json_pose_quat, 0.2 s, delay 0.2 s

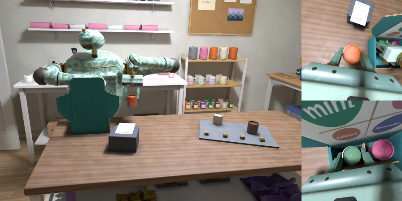R 584 25 52, 52 1 -85, -1 -100 -1, 55. L 526 201 156, 54 -10 -84, -17 -98 1, 51. Base. Camera 1704 80 528, -93 18 -31, 18 98 2
{"right": {"position": [0.584, 0.025, 0.052], "rotation": [0.004, -0.963, 0.005, -0.271], "gripper": 0.055}, "left": {"position": [0.526, 0.201, 0.156], "rotation": [0.028, 0.955, -0.082, 0.284], "gripper": 0.051}, "base": [0.000, 0.000, 0.000]}

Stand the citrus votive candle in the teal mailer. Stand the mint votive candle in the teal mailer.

{"right": {"position": [0.577, 0.018, 0.096], "rotation": [0.009, -0.964, 0.001, -0.266]}, "left": {"position": [0.524, 0.189, 0.156], "rotation": [0.026, 0.955, -0.078, 0.284], "gripper": 0.049}}
